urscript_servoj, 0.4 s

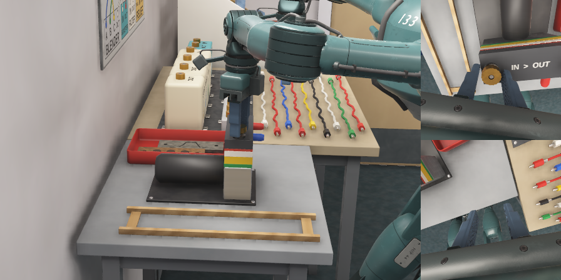R joints 106 69 -94 134 -78 94 75, 317 -244 201, 0 1 -100, -15 -99 -1, 42. L joints 98 19 -96 98 -83 86 58, 429 21 162, 0 0 -100, -35 -94 0, 36. Torso joints 393. Base. Camera 432 1359 626, 4 -94 -35, -100 -5 1
servoj([1.8567, 1.2000, -1.6384, 2.3456, -1.3579, 1.6326, 1.3026]) # right
rq_move(157) # right
servoj([1.7133, 0.3302, -1.6706, 1.7060, -1.4477, 1.4984, 1.0076]) # left
rq_move(172) # left
set_torso([0.393])
set_base([0.000, 0.000, 0.0000])

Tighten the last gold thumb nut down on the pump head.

servoj([1.7341, 0.3325, -1.6959, 1.7104, -1.4312, 1.4727, 1.9085]) # left
set_base([0.000, 0.000, 0.0003])
